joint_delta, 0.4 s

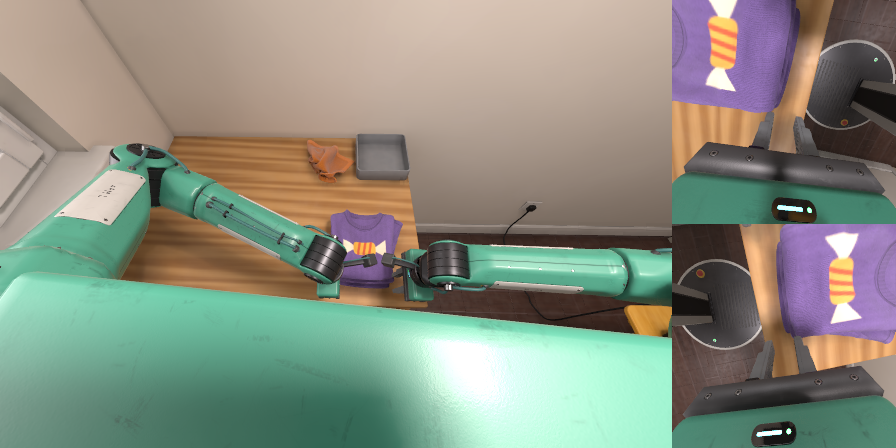R joints 54 50 -100 131 -139 64 -6, 343 -131 100, 10 25 -96, 99 8 12, 30. L joints 64 24 -111 125 44 -79 24, 332 35 100, 13 -6 -99, -99 -7 -12, 30. Torso joints 791. Base. Head 6 60. Camera 121 6 765, 50 5 -87, 10 -99 0

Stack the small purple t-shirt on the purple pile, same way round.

R527521511534543534499500 L528522510541538493501500 B500500500
